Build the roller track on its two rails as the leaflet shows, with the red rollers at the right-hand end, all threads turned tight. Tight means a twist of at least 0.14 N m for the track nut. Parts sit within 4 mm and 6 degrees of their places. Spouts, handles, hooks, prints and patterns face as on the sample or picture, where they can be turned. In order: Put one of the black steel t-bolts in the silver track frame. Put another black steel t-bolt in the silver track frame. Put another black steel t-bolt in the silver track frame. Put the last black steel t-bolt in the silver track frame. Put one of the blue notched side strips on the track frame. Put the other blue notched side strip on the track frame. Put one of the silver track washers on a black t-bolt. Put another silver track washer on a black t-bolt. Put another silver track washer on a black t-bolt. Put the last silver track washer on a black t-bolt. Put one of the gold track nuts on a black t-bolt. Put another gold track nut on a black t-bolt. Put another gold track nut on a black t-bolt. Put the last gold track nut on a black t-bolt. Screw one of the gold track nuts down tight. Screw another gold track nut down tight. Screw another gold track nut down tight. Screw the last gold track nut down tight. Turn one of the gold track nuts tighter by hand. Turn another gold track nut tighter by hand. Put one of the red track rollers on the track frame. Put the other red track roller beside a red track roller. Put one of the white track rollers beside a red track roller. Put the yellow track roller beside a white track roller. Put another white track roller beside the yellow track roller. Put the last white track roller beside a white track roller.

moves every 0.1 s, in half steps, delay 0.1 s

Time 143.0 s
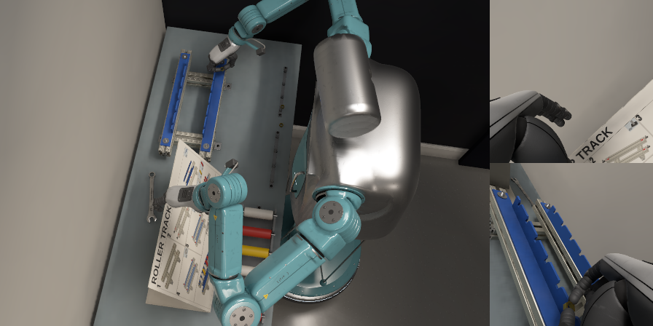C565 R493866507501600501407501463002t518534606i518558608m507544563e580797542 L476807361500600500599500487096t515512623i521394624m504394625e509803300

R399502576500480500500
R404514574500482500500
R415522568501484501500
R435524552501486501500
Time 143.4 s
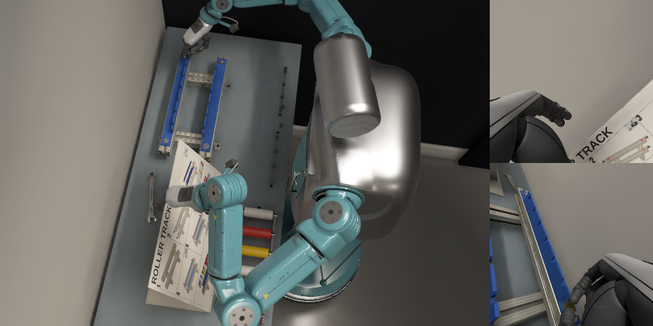C565 R472867523501600499413500451002t518534606i518558608m507545563e564809537 L476807361500600500599500487096t515512623i521394624m504394625e509803300

R457522534501490501500
R479514516
hold
hold
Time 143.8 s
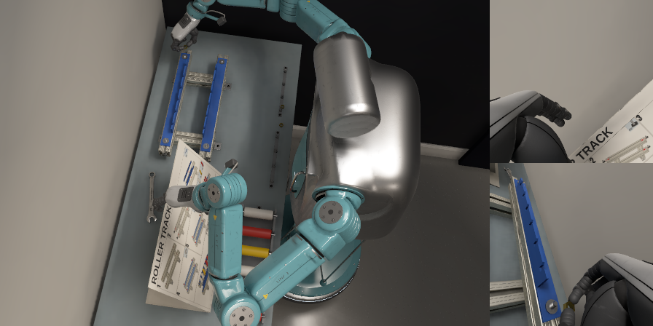C565 R464870529500600499416500446002t518534606i518558608m507545563e552814531 L476807361500600500599500487096t515512623i521394624m504394625e509803300

Rt500505498i501494497
hold
R501500501
R501502501
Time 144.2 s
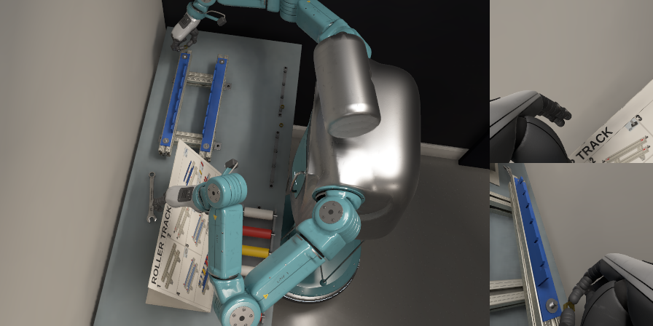C565 R464870529500600500416500446002t518534606i518558607m507545563e552814531 L476807361500600500599500487096t515512623i521394624m504394625e509803300

R501502501
hold
hold
R495506487
R491516475
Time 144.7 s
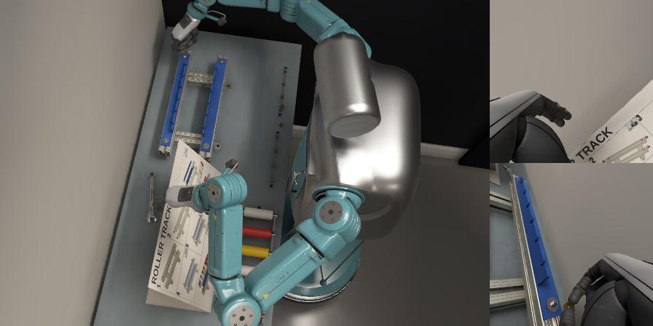C565 R464870529500600500416500446002t518534606i518558607m507545563e552814531 L476807361500600500599500487096t515512623i521394624m504394625e509803300

R492524479
R497524492
R500516500
R500508500
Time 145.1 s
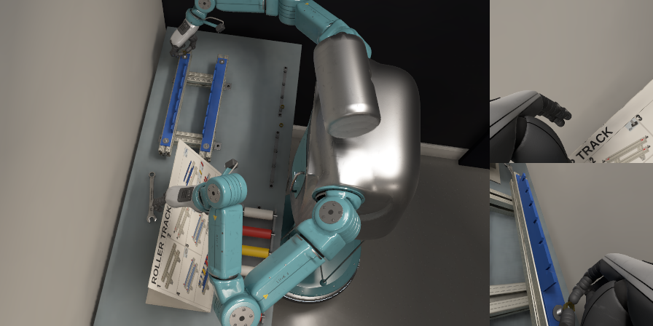C565 R463875525500600500416500446002t518534606i518558607m507545563e551816530 L476807361500600500599500487096t515512623i521394624m504394625e509803300

R500504500
hold
R500502500
R499502501
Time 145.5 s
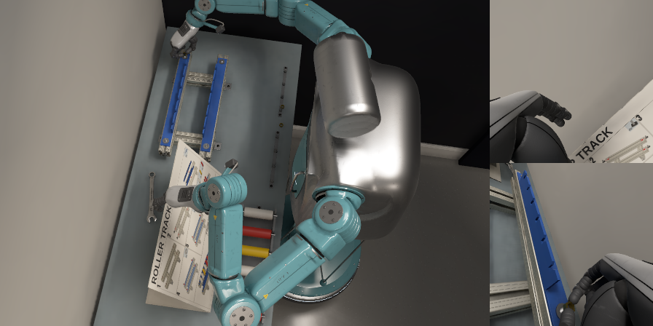C565 R463876525500600500416500446002t518534606i518558607m507545563e551816529 L476807361500600500599500487096t515512623i521394624m504394625e509803300

R499502501
R500502500
hold
hold
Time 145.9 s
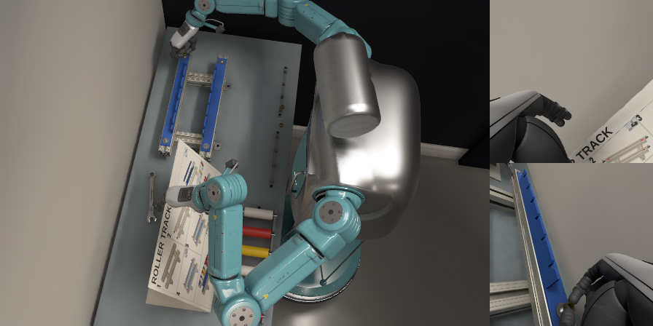C565 R463876525500600500416500446002t518534606i518558607m507545563e551817529 L476807361500600500599500487096t515512623i521394624m504394625e509803300

hold
R500502500
R500506500500506500500
R500506500501534499500
R501504501501562499500
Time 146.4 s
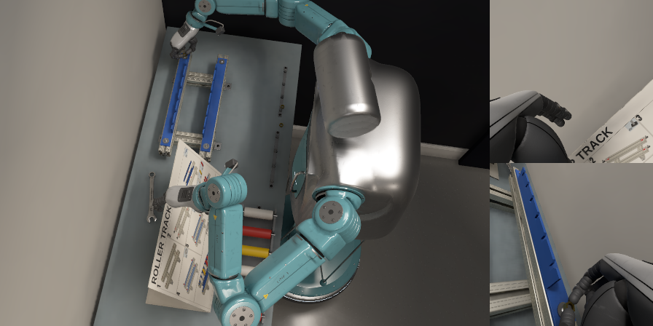C565 R463877525500600500413500450002t518534606i518558607m507545563e551817529 L476807361500600500599500487096t515512623i521394624m504394625e509803300

R503502500500576500500
R503502500499580501500e530518503
R503502500499582501500
R503502500500588500500
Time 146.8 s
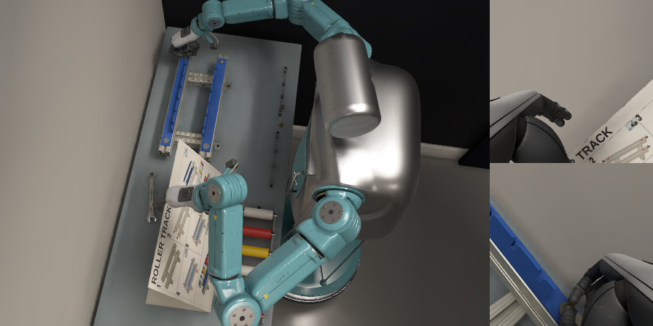C565 R463877526501600500400501503002t517534606i518558607m507545563e558817532 L476807361500600500599500487096t515512623i521394624m504394625e509803300

R503502500500592500500
R503500503500594500500
R503500503500578500500
R501500501500542500500
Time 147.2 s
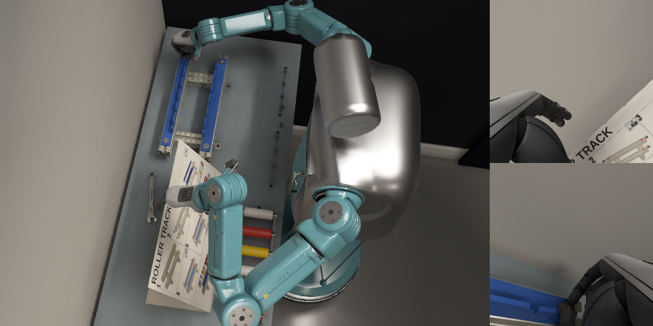C565 R464877526500600500422500563002t517534606i518558608m507545563e556824528 L476807361500600500599500487096t515512623i521394624m504394625e509803300

R500500500
hold
hold
Rt500503499i501497498
Rt500501500i500499500
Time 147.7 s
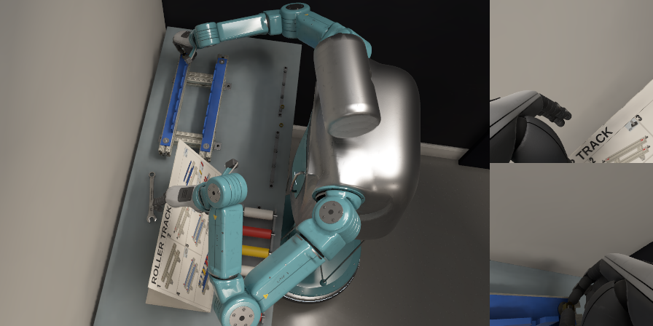C565 R464877526500600500429500571002t517534606i518558608m507545563e553826525 L476807361500600500599500487096t515512623i521394624m504394625e509803300

Rt500499500i500501500
Rt500498500i500502500
Rt500497501i500503500
Rt500496501i499503500
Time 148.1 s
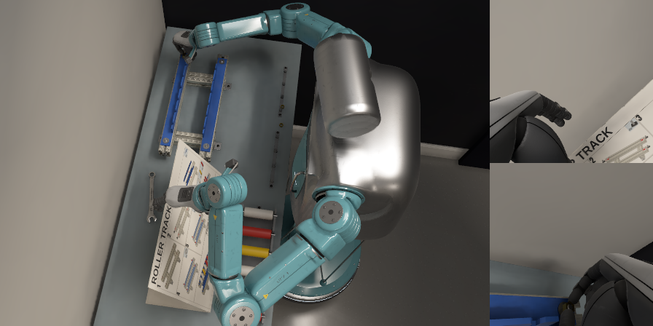C565 R464877526500600500429500571004t517533607i518559608m507545563e553826525 L476807361500600500599500487096t515512623i521394624m504394625e509803300

Rt500496500i499506500m500499504
Rm500499506
Rm500500507
Rm500500506
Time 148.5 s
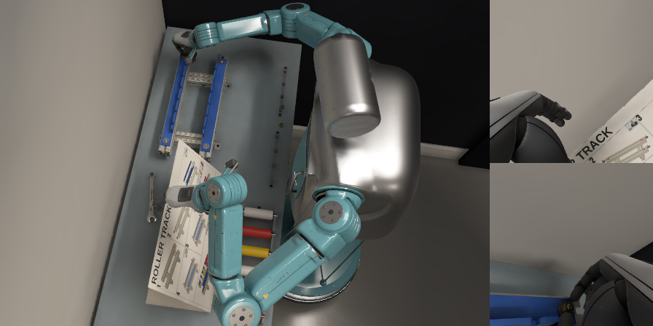C565 R464877526500600500429500571011t517528607i518565608m507544566e553826525 L476807361500600500599500487096t515512623i521394624m504394625e509803300

Rm500500505
Rm500500504
hold
hold
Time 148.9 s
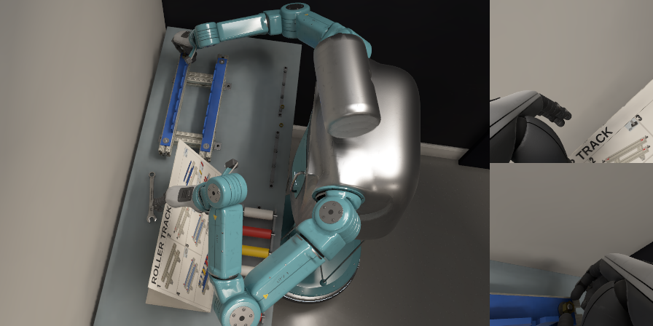C565 R464877526500600500429501571012t517528607i517566608m507544573e553826525 L476807361500600500599500487096t515512623i521394624m504394625e509803300

R503476494
R508452483500496500500
R522448450500486500500
R537458417500478500500
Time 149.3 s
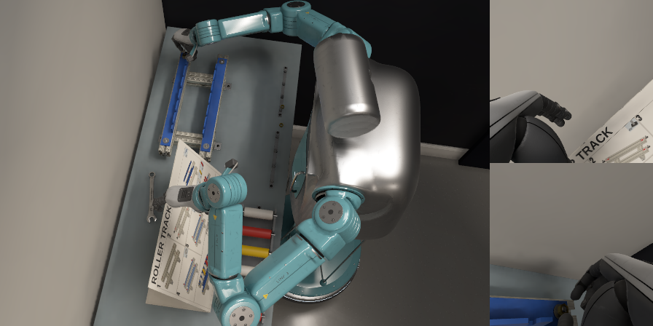C565 R464872524500600500429500570012t517528607i517566608m507544574e553825526 L476807361500600500599500487096t515512623i521394624m504394625e509803300

R544474394500472500500
R548488386500470500500
R548498384499468499500
R549502382499468499500
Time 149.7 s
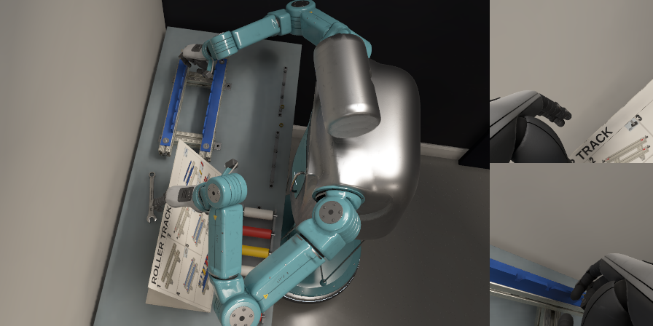C565 R475866501499600500415499553012t517528607i517566608m507544574e558825528 L476807361500600500599500487096t515512623i521394624m504394625e509803300

R549500382499468499500
R550502385500468497500e487522479
R548502384500468500500e481524474
R548504384500470500500e480530465
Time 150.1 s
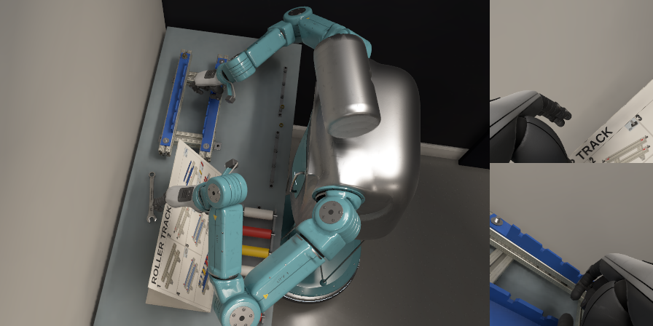C565 R486866476500600500405500531012t517528607i517566608m507544574e557830524 L476807361500600500599500487096t515512623i521394624m504394625e509803301

R548514386499470499500e480536457
R547524388499470499500
R546538392499470499500
R544550396500472500500
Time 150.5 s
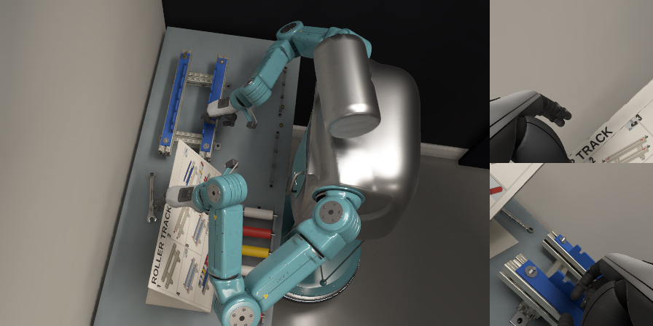C565 R495869455500600500401500512012t517528607i517566608m507544574e553837515 L476807361500600500599500487096t515512623i521394624m504394625e509803300

R539564408500474500500
R533568424500478500500
R524564448499486499500e510520474
R514552470499492499500e508512486
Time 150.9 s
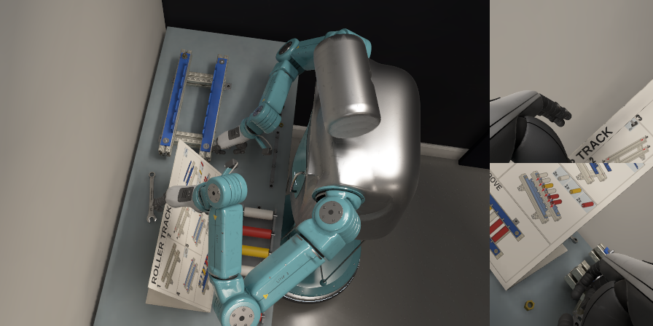C565 R504883434500600501400500492012t517528607i517566608m507544574e554846505 L476807361500600500599500487096t515512623i521394624m504394625e509803301

R505530486
hold
hold
hold
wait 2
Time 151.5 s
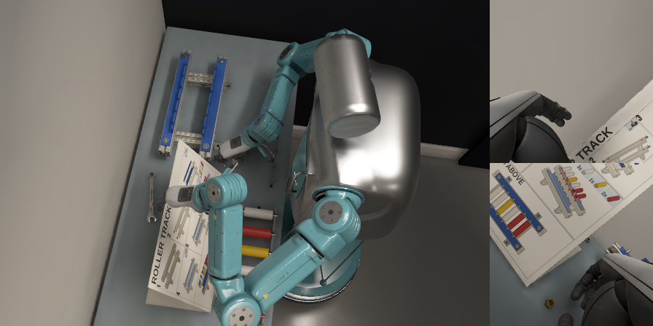C565 R506889431501600500401501490012t517528607i517566608m507544574e555848502 L476807361500600500599500487096t515512623i521394624m504394625e509803301

R499498501
hold
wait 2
R488518489500506500500
R481534479500512500500
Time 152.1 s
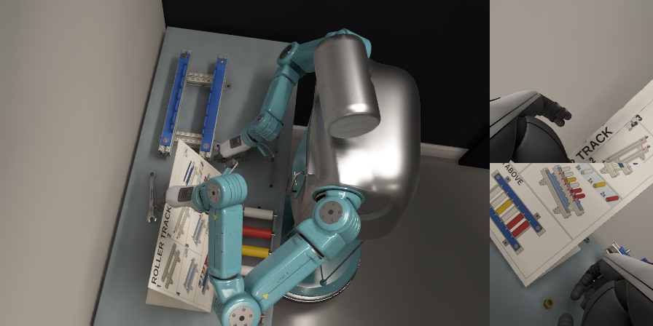C565 R506888431501600500401501490012t517528607i517566608m507544574e555848503 L476807361500600500599500487096t515512623i521394624m504394625e509803300

R485538481501510501500
R493534490
R497532497
R499530499
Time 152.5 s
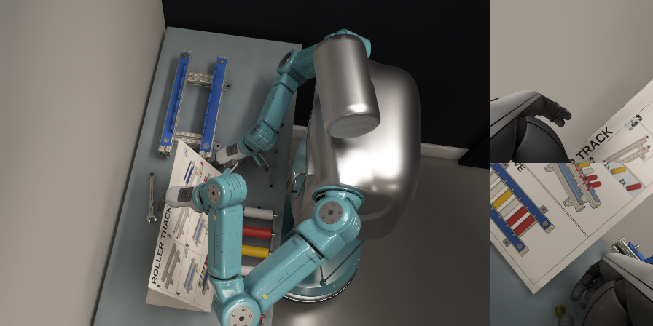C565 R503896428500600501400500496012t517528607i517566608m507544574e555851497 L476807361500600500599500487096t515512623i521394624m504394625e509803300

R501520499
hold
R503506500499500499500
hold
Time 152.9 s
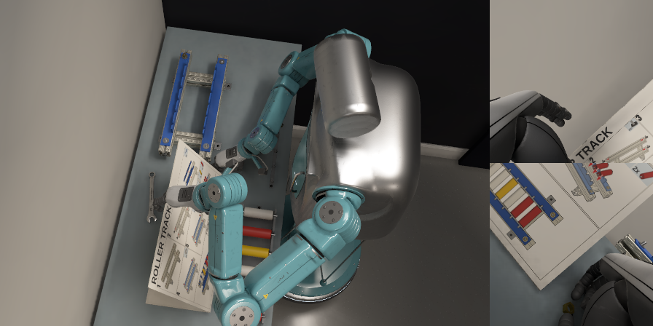C565 R502899428500600501400500496011t517528606i518566607m507544574e556851496 L476807361500600500599500487096t515512623i521394624m504394625e509803301

hold
Rt501503500i500498501
Rt501505500i501496501
Ri500496501
Ri500496501
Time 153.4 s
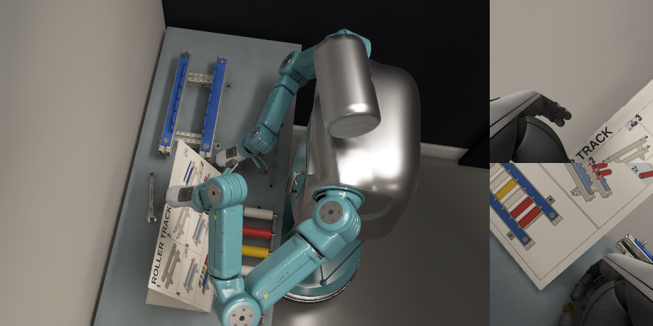C565 R502899427500600500400500496009t517530606i518564607m507544574e556851497 L476807361500600500599500487096t515512623i521394624m504394625e509803300

Ri500496500
Rt500501500i501496500
Rt500502500i501496501
Rt500498500i500500501
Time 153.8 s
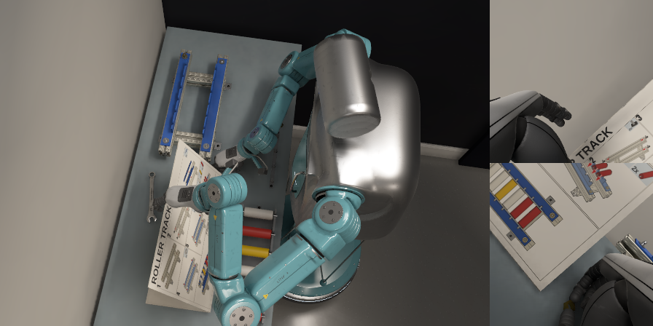C565 R502899427500600500400500496003t518533606i518560607m507544574e556851497 L476807361500600500599500487096t515512623i521394624m504394625e509803300

Rt500501499i500499499m500500499
Rt500503498i500497498m500500497
Rt500505498
R501500501m500500497
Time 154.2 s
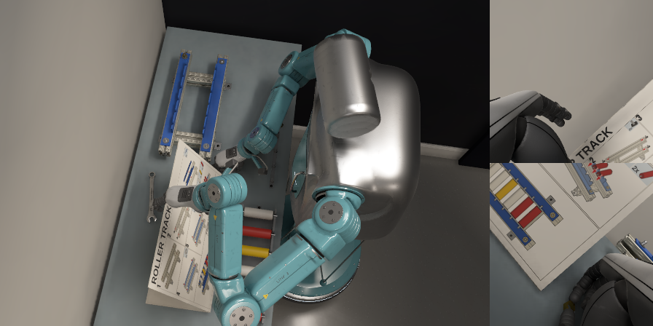C565 R502899427500600500400500496003t518534605i519559606m507544573e556851497 L476807361500600500599500487096t515512623i521394624m504394625e509803300

R501496501i501496499m500500497
R501490501t501504499m500500497
R500482500t501505498i501495498m500500497
R497468503500498500500m500500497e486490506
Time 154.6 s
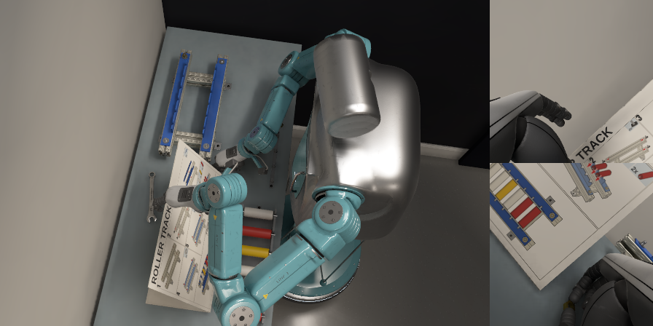C565 R502898428500600500400500496002t518534606i519558607m507544569e556851497 L476807361500600500599500487096t515512623i521394624m504394625e509803301

R495450506500496500500e481484512
R488428510500490500500m500500497e474478519
R481414518500484500500e466470528
R471414528500474500500e463456542
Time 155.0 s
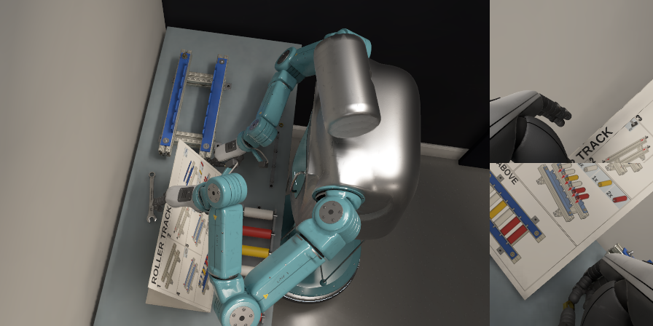C565 R501888429500600500400500492002t518534606i519558607m507544566e552848499 L476807361500600500599500487096t515512623i521394624m504394625e509803300

R463426537500464500500m500501498
R454444544501456499500
R449462549501452499500
R455480543500458500500
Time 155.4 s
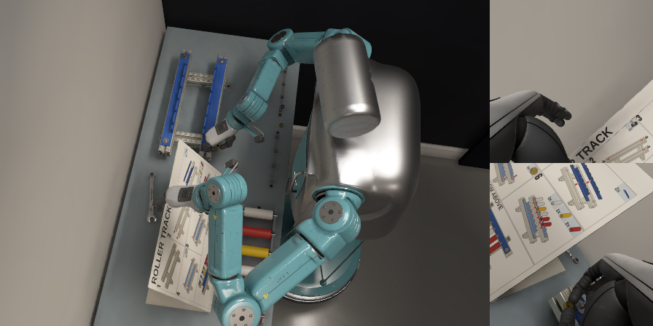C565 R495873435500600500404500472002t518534606i519558607m507544563e546837510 L476807361500600500599500487096t515512623i521394624m504394625e509803300

R464494532497468500500
R479500519497482500500
R493502507500494500500
hold
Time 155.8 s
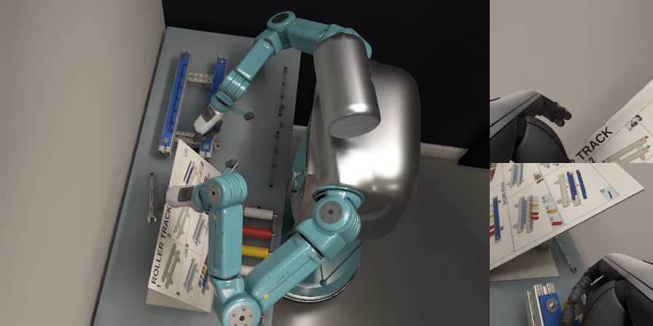C565 R486870443500600500416500446002t518534606i519558607m507545563e545829518 L476807361500600500599500487096t515512623i521394624m504394625e509803300

hold
hold
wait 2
R501502499
hold
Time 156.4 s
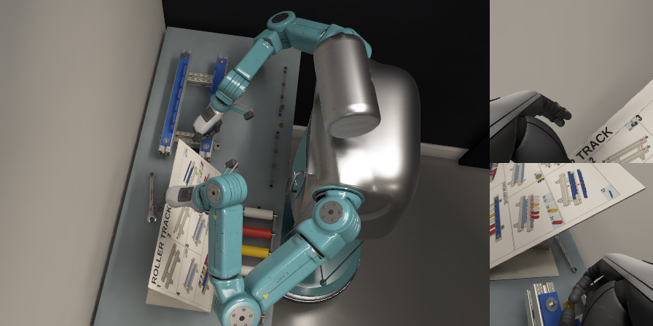C565 R486870443500600500416500446002t518534606i519558607m507545563e545829518 L476807361500600500599500487096t515512623i521394624m504394625e509803300

hold
hold
R495504487
R492510479
R492514482
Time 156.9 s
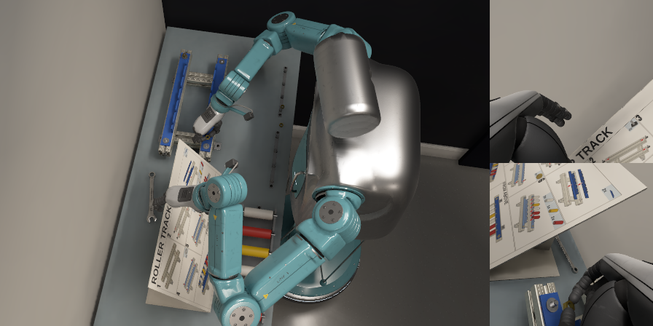C565 R486871442500600500416500446002t518534606i519558607m507545563e544830517 L476807361500600500599500487096t515512623i521394624m504394625e509803300

R495516490
R498518496
R499518499
R500512500
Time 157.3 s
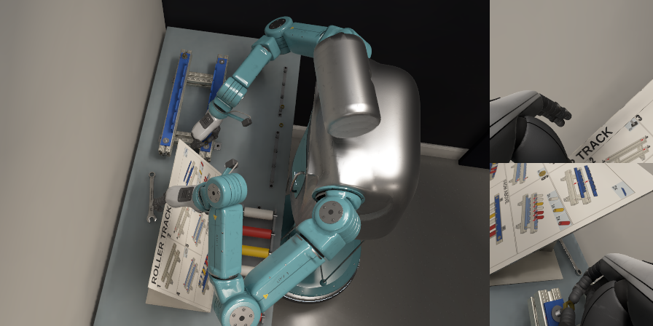C565 R485874439500600500416500446002t518534606i519558607m507545563e543832514 L476807361500600500599500487096t515512623i521394624m504394625e509803300

R500508500
hold
R501502499
R500502500
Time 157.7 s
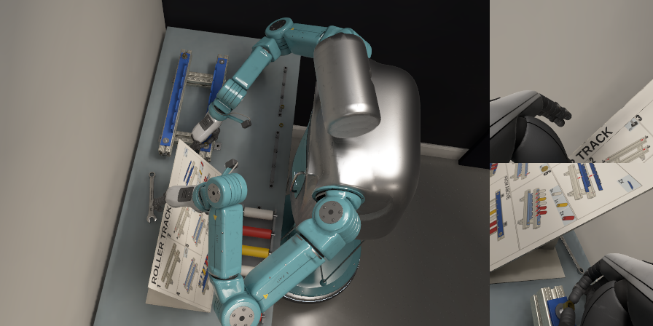C565 R484876439500600500416500446002t518534606i519558607m507545563e544832514 L476807361500600500599500487096t515512623i521394624m504394625e509803300

hold
R499502501
hold
R500502500
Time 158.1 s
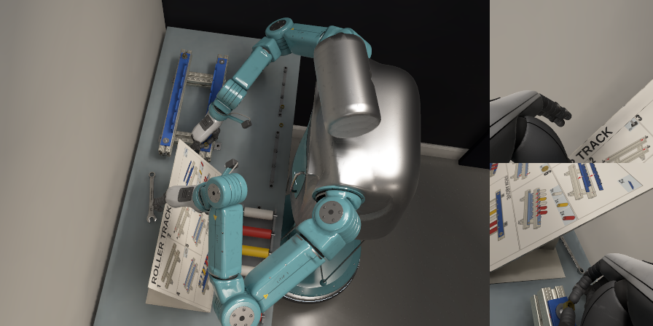C565 R484876439500600500416500446002t518534606i519558607m507545563e544832514 L476807361500600500599500487096t515512623i521394624m504394625e509803300

hold
hold
R500500500
R500496500
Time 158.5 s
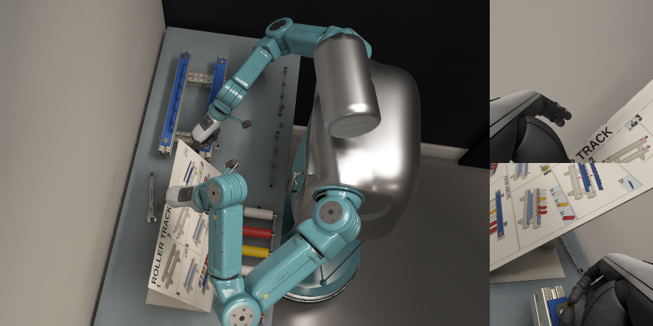C565 R484876439500600500416500446002t518534606i519558607m507545563e544833514 L476807361500600500599500487096t515512623i521394624m504394625e509803300

hold
R503500500
hold
R503504500
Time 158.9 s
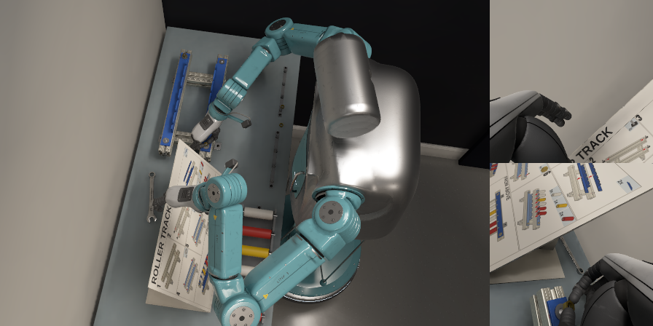C565 R485876439500600500416500446002t518534606i519558607m507545563e544832514 L476807361500600500599500487096t515512623i521394624m504394625e509803300

hold
R500502500
hold
R499504501
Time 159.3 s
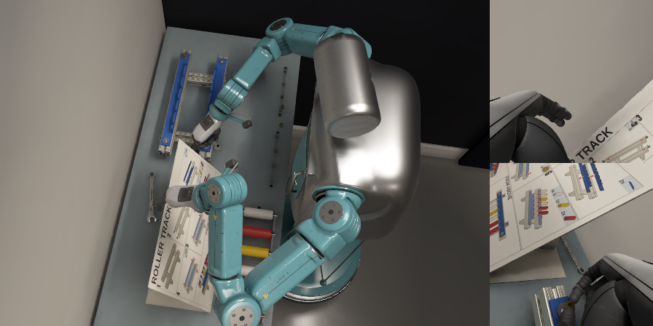C565 R485876439500600500416500446002t518534606i519558607m507545563e544833514 L476807361500600500599500487096t515512623i521394624m504394625e509803300

hold
R500504500
hold
hold
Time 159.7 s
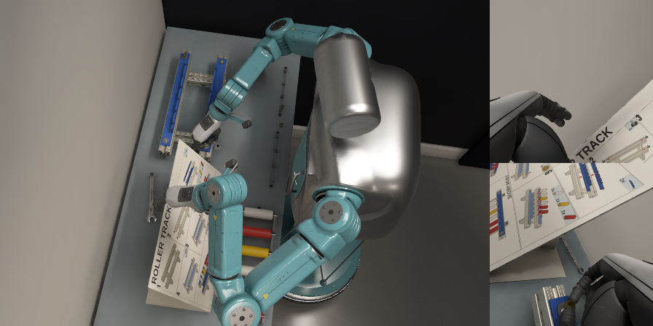C565 R485876439500600500416500446002t518535605i519558607m507545563e544833514 L476807361500600500599500487096t515512623i521394624m504394625e509803300

hold
hold
hold
R499498499
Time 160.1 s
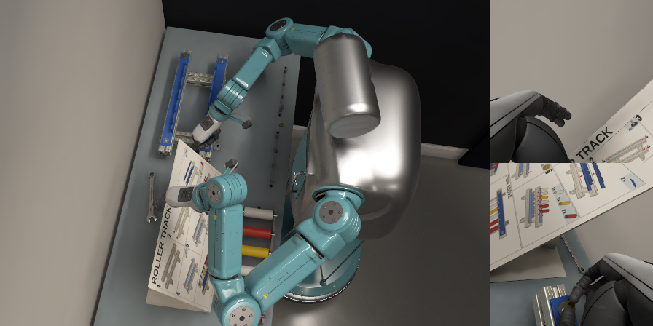C565 R485877439500600500416500446002t518535605i519558607m507545563e544833514 L476807361500600500599500487096t515512623i521394624m504394625e509803300

hold
hold
hold
R500496500
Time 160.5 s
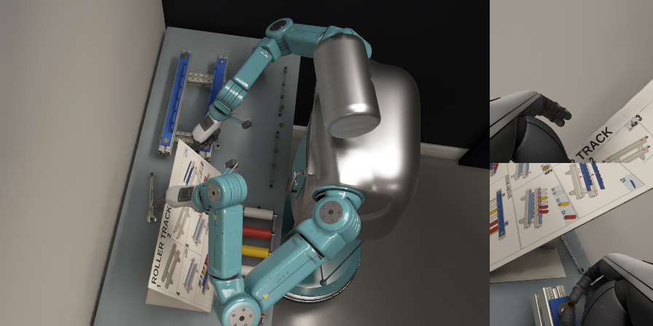C565 R485877439500600500416500446002t518535606i519558607m507545563e544833514 L476807361500600500599500487096t515512623i521394624m504394625e509803300

R500494500
R499496501
R499498501
R497500500
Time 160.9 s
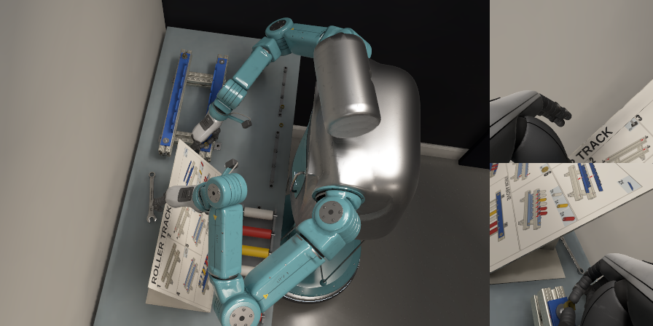C565 R485876439500600500416500446002t518535606i519558607m507545563e544832514 L476807361500600500599500487096t515512623i521394624m504394625e509803300

R497502500
R499504501
Rt501504499i501494498
R500504500
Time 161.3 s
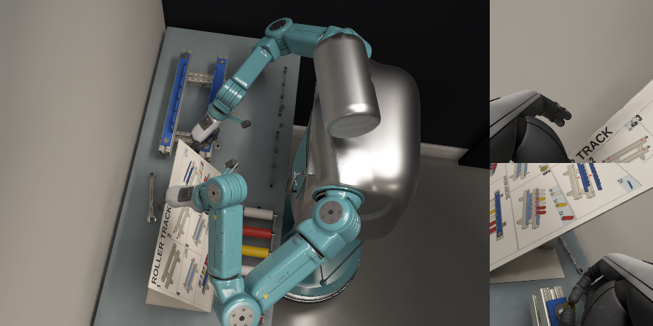C565 R484876439500600500416500446002t518535605i519558607m507545563e544832514 L476807361500600500599500487096t515512623i521394624m504394625e509803300

hold
hold
R499502501t500505499
hold
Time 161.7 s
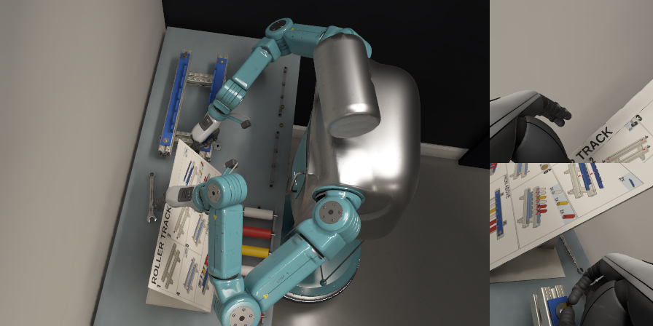C565 R484876439500600500416500446001t519535606i519557608m507545563e544833514 L476807361500600500599500487096t515512623i521394624m504394625e509803300

R500502500
hold
hold
hold
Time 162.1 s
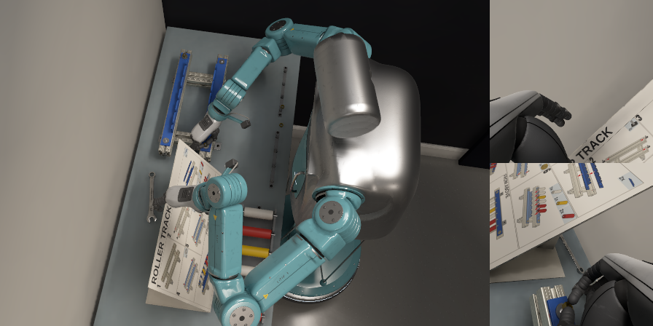C565 R484877439500600500416500446001t519535606i519557608m507545563e544833514 L476807361500600500599500487096t515512623i521394624m504394625e509803300

hold
hold
R500502500500506500500
R501504501500534500500
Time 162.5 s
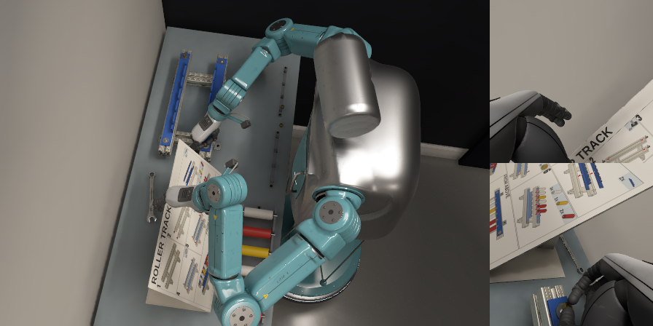C565 R484877439500600500416500446001t519535607i519557608m507545563e544833514 L476807361500600500599500487096t515512623i521394624m504394625e509803300

R501506501500564500500
R503504503500580500500e501544449
R503504503500586500500
R501504501500586500500
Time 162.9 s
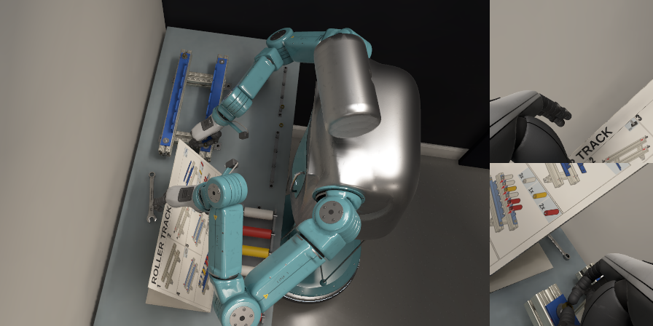C565 R484877440500600500402500481001t518535606i519557608m507545563e545839507 L476807361500600500599500487096t515512623i521394624m504394625e509803300

R503504500501580499500
R503502500503552500500
hold
hold
